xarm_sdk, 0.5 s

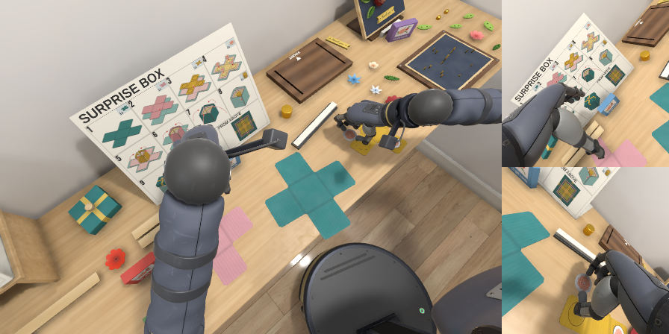R 520 -12 44, 1 0 -100, 90 44 1, 20, tips 17 22 107, 17 69 108, 6 45 63, -10 43 56, -22 42 51. L 493 362 216, 0 0 -100, -100 0 0, 96, tips 15 12 123, 21 -106 124, 4 -106 125, -13 -107 122, -28 -104 102. Base. Camera 263 346 653, 40 -9 -91, -36 -93 -6
right.set_servo_cartesian([519.9, -12.3, 44.4, 179.7, 0.3, 116.2])
right.set_gripper_position(175)
right.move_thumb(16.6, 22.2, 107.1)
right.move_index(16.9, 69.1, 107.9)
right.move_middle(6.4, 44.9, 62.7)
right.move_ring(-10.2, 43.2, 55.8)
right.move_little(-22.0, 42.0, 51.0)
left.set_servo_cartesian([492.6, 361.9, 215.7, 180.0, -0.1, -90.0])
left.set_gripper_position(850)
left.move_thumb(15.1, 12.0, 123.1)
left.move_index(21.1, -105.7, 124.2)
left.move_middle(4.0, -106.2, 125.3)
left.move_ring(-12.5, -106.9, 121.5)
left.move_little(-28.1, -104.4, 102.2)
base.move(0.0, 0.0, 0.0)

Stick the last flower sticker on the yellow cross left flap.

right.set_servo_cartesian([497.9, -58.9, 11.6, 180.1, 0.3, 116.3])
right.set_gripper_position(40)
right.move_thumb(16.3, 26.2, 105.5)
right.move_index(18.0, 62.7, 106.1)
right.move_middle(6.4, 44.9, 62.6)
right.move_ring(-10.2, 43.7, 55.4)
right.move_little(-21.7, 42.1, 51.1)
left.set_servo_cartesian([492.5, 361.8, 215.8, 180.0, 0.0, -90.0])
